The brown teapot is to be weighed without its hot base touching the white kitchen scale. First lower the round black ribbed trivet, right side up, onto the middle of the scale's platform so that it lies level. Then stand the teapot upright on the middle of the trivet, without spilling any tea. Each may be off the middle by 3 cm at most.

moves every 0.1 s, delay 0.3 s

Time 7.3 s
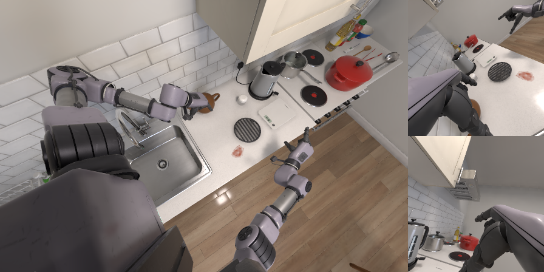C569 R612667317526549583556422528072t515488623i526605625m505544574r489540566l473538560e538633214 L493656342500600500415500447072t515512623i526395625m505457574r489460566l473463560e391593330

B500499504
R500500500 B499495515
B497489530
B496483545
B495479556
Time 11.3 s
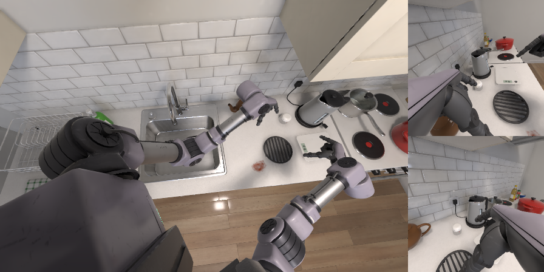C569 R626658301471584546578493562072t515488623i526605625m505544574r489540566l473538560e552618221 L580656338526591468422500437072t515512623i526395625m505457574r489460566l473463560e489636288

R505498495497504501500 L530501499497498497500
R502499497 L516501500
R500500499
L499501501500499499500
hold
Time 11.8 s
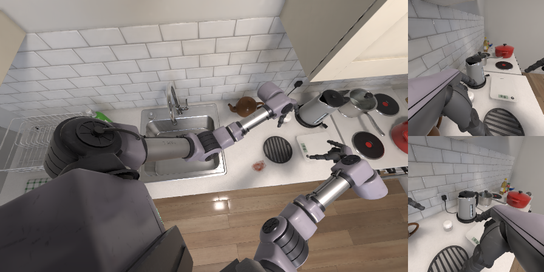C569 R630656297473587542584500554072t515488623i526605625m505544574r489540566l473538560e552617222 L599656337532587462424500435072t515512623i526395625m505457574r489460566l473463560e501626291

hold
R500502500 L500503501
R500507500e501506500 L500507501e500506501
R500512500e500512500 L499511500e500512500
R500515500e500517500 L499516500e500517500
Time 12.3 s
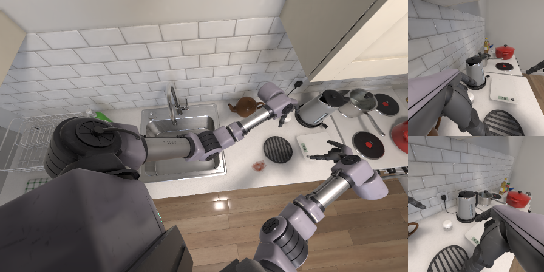C569 R630657297473587542584500554072t515488623i526605625m505544574r489540566l473538560e552617222 L599657337533587462424500435072t515512623i526395625m505457574r489460566l473463560e501626291

R500519500e500519500 L500520500e500519500
R500524500e500520500 L500524500e500520500
R500525500e501520500 L500524500e500520500
R500521500e500520500 L500521500e500520500
R500519500e500520500 L500519500e500520500
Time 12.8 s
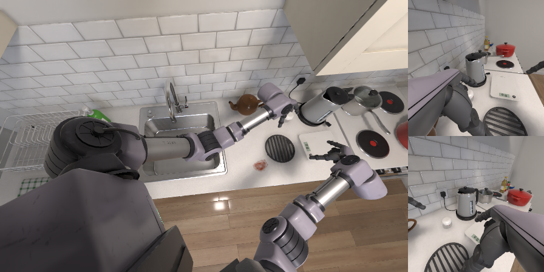C569 R630658297473587542584500554072t515488623i526605625m505544574r489540566l473538560e552617222 L599658337533587462424500435072t515512623i526395625m505457574r489460566l473463560e500626291

R500519500e500520500 L500519500e500519500
R499521500e500520500 L500521500e500520500
R500520500e500520500 L500520500e500519500
R500518500e500519500 L500519500e500520500
R500519500e501519500 L500519500e500519500
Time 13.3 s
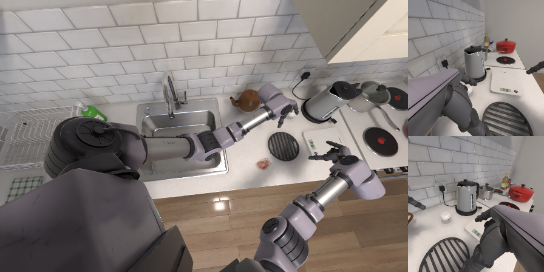C569 R630658297473587542584500554072t515488623i526605625m505544574r489540566l473538560e552617222 L599658337533587462424500435072t515512623i526395625m505457574r489460566l473463560e500627291

R500520500e500519500 L500519500e500519500
R500519500e500519500 L500519500e500519500
R500518500e500519500 L500518500e500519500
R500518500e500519500 L500518500e500519500
R500519500e500519500 L500519500e500519500
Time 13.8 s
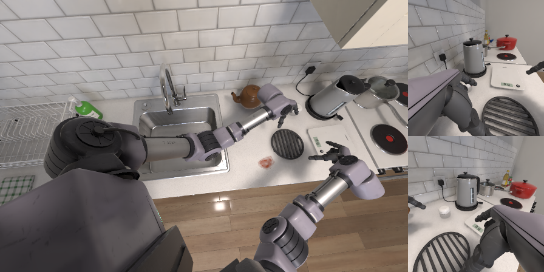C569 R630658297473587542584500554072t515488623i526605625m505544574r489540566l473538560e553617222 L599658337533587462424500435072t515512623i526395625m505457574r489460566l473463560e500627291

R500519500e500519500 L500519500e500519500
R500519500e501519500 L500519500e500519500
R500519500e500519500 L500520500e500519500
R500518500e500519500 L500518500e500519500
R500519500e500519500 L500518500e500519500
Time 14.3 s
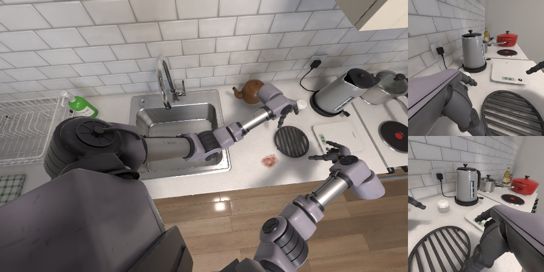C569 R630658297473587542584500554072t515488623i526605625m505544574r489540566l473538560e553617222 L599658337533587462424500434072t515512623i526395625m505457574r489460566l473463560e500627291

R500519500e500519500 L500519500e500519500
R500518500e500519500 L500519500e500519500
R500519500e500519500 L500519500e500519500
R500519500e500519500 L500518500e500519500
R500516500e500519500 L500516500e501519500
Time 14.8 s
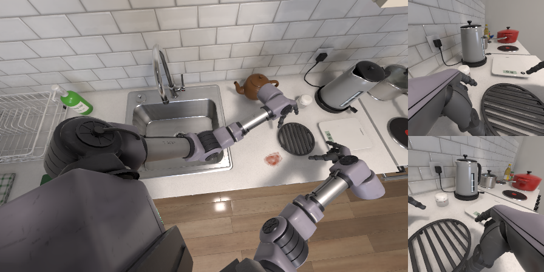C569 R630658297473587542584500554072t515488623i526605625m505544574r489540566l473538560e553617222 L599658337533587462424500435072t515512623i526395625m505457574r489460566l473463560e500627291

R500512500e500519500 L500512500e501518500
R500508500e500512500 L500508500e501512500
hold
hold
R501509503t500502501i500498501 L504509500t500498501i500502501
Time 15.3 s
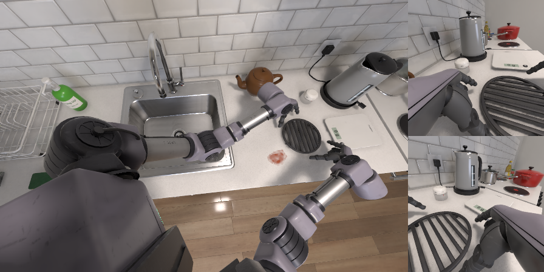C569 R630656297473587542584500554072t515488623i526605625m505544574r489540566l473538560e552617222 L599656337533587462424500434072t515512623i526395625m505457574r489460566l473463560e501626291

R502517504500500501500t500501500 L506517499t500499500
R501519504t500506502i500494502m500500499r500500498l500500498 L505519497t500494502i500506502m500500499r500499499l500500498
R499516504t500503501i500498501m500500501r500500499l500500499 L504516496t500497501i500502501m500500501r500499500l500500499
R495510507i500499500 L504511493500500501500i500501500m500500501
R490508509m500500501r500500501l500500501 L505508489l500500501
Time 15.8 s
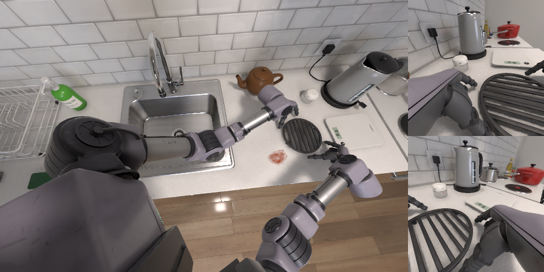C569 R630662298472586542584501554068t515490624i526602626m505544574r489540566l473538559e554614223 L601662337533587462424500435068t515510624i526398625m505457574r489460566l473463559e501626291

R488507508t500506502 L504507488t500494502r500501500
R490507506t500505502 L503507489t500492502
R491508506t501509503i501500500m500500498r500500499l500500499 L502507490t501493502i500498499m500500499
R490507505t503511503i500498500m500500497r500500497l500500497 L501507490t503489504i500503501m500500497r500500498l500500498
R490504504t504513504i500497501m500500497 L501504490t504487504i500504501r500500497
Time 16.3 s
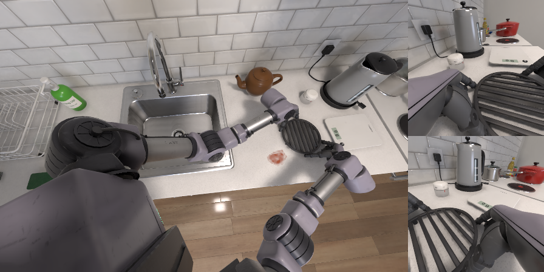C569 R629663302472587541584501555070t513486622i525597627m505544575r489540566l473538560e554613224 L604663335531587462424499435071t512515622i525402627m505457575r489460566l473463560e503624290

R491499504t504512504i500497501m500500497r500500497l500500497 L500499490m500500497r500500497l500500497
R492490505m500500497r500500497 L501490491m500500497r500500497
R494481506t505508503m500500497r500500497l500500498 L503481493m500500497r500500497l500500498
R496475507 L505474495m500500497r500500497l500500498
R496476507m500500497r500501497l500501498 L505475495
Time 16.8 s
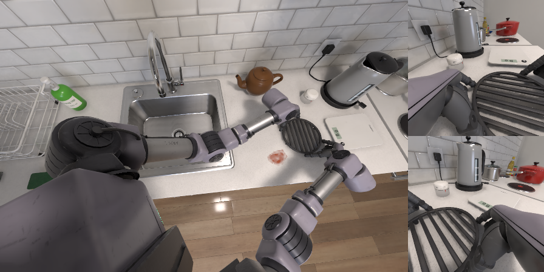C569 R628661301472587541584502554068t510489623i525599626m505544570r489540562l473538556e553614225 L603661334531587462424498435068t509511623i525399626m505456570r489460562l473463557e504624289

R495485507 L504484495t506493503i500506502m500500497r500499497l500500498
Rt507507502i499494501m500500497r500501497l500501498 Lm500500497l500499498
hold
Rt508507503m500500497r500501499l500501498 L504499494499501499500t507491503i500506502m500499498r500499499l500499499
Ll500499499
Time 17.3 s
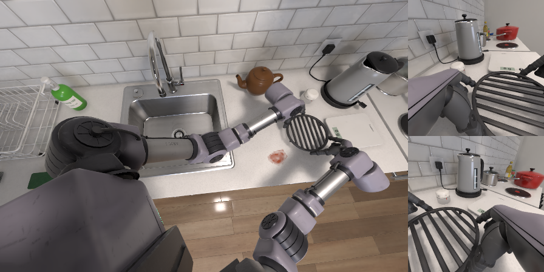C569 R628652302473587541584500554068t509489623i525599626m505544566r488541558l473539553e552614225 L604652334532587463425500434069t508511623i525400626m505456566r488459558l473462554e505623289

R495499506t509506503i499498501m500501499r500501500 Lm500499498r500499499 B501497502
Rt509508503i499497501m500501501 Li500507502r500499499l500499499 B503492505
Ri499495501m500501501 Lr500499499l500499499 B505485508
Ri499494501 B507478511
Ri498493502m500500499l500501500 B509473515
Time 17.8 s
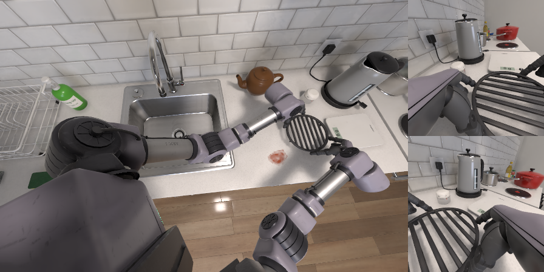C569 R628652302473587542584500554069t510488622i525599627m505545564r488542557l472539551e552614225 L603653334532587463425500434068t508510623i525399626m505455563r488458556l472461552e505623288

Ri498494502r500501499 L505498494 B511468519
B513462522
B515457524
B517452526
B518449529
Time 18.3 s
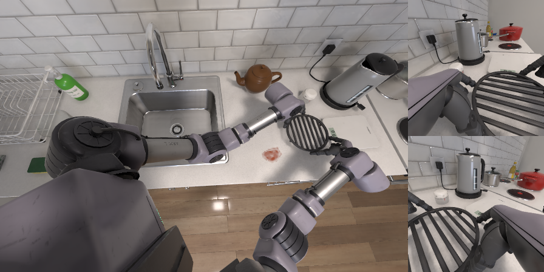C569 R628653302473587542584500554068t510489623i525599626m505545563r488543556l472540551e552614225 L603652334532587463425500434068t508510623i525399626m505455563r488457556l472460551e505623289

B520444532
Rt509507503i498494502 B521441534
B522439535
Ri498494501 B523436536
Ri498494502 B524436536
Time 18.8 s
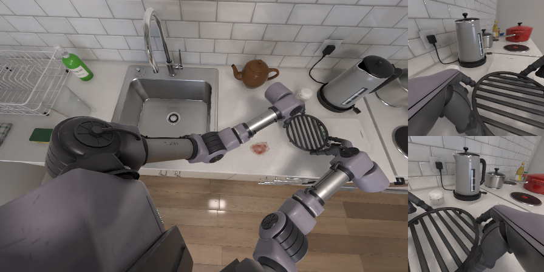C569 R628652302473587542584500554069t511488623i525598627m505545563r488543556l472540551e552614225 L604652334532587463425500434068t508510623i525399626m505455563r488457556l472460551e504623289

Ri498494502 B524434538
Ri498493502 B525432539
Ri498493502 B525432538
Ri498493502 B525432538
B523435537
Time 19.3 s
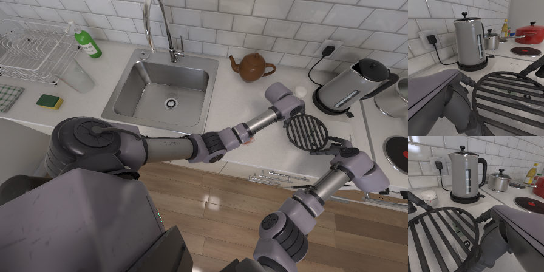C569 R628652302473587541584500554069t511488623i525599626m505545563r488543556l472540551e552614225 L604652334532587463425500434068t508510623i525399626m505455563r488457556l472460551e504623289

B523435537
B523437536
B522441534
B520443533
B519446531
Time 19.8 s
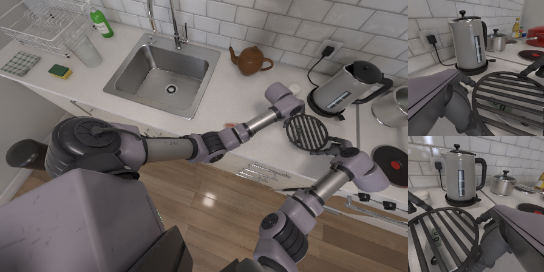C569 R628652301473587541584500554069t511488623i525598627m505545563r488543556l472540551e552614225 L604653333532587463425500434068t508511623i525399626m505455563r488457556l472460551e504623289

B517451528
B516456525
B514459523
B512464520
B510470517
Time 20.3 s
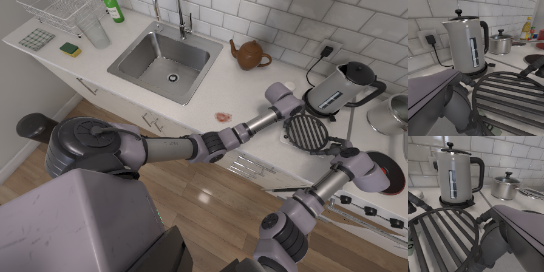C569 R628652302473587542584500554069t511487623i525598627m505545563r488543556l472540551e552614225 L604653334532587463425500434068t508511623i525399626m505455563r488457556l472460551e504623289

B508476513
B506482510
B504488507
B502494504
hold
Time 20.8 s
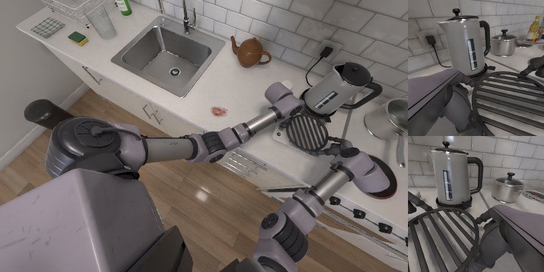C569 R628652302473587542584500554069t511487623i525598627m505545563r488543556l472540551e552614225 L604652334532587463425500434068t508511623i525399626m505455563r488457556l472460551e504623289

hold
hold
hold
R497506508 L506506496
R497513510 L506513498
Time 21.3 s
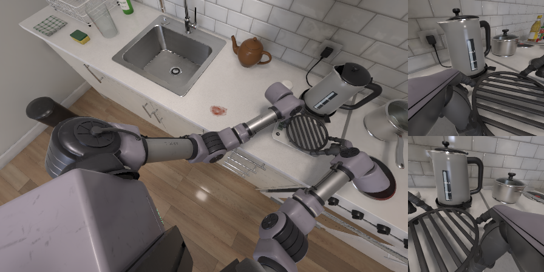C569 R628652302473587542584500554069t511487623i525598627m505545563r488543556l472540551e552614225 L604653334532587463425500434068t508511623i525399626m505455563r488457556l472460551e505623289

R496513509 L506512497
R496509507 L505509495
R496507507 L505507494
R495506506t506509503i498494501 L503509493
R494506505
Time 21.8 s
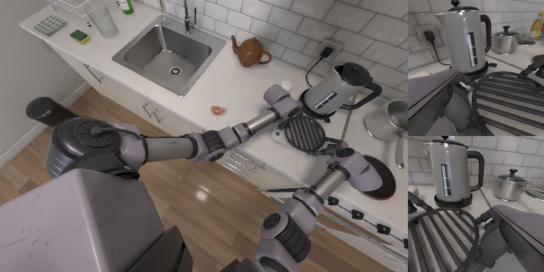C569 R628658302473587542584500554069t512487622i525597627m505545563r488543556l472540551e553613225 L604657335532587463424500434069t508512622i525401626m505455563r488457556l472460551e505623290

Ri499497501
hold
hold
R495505501t502506502i499499500 L499507494t505489504i500503501m500500501r500500501
R497505498t500499500i500499500 L497507497t505493503i500499500m500501505r500501504l500501503
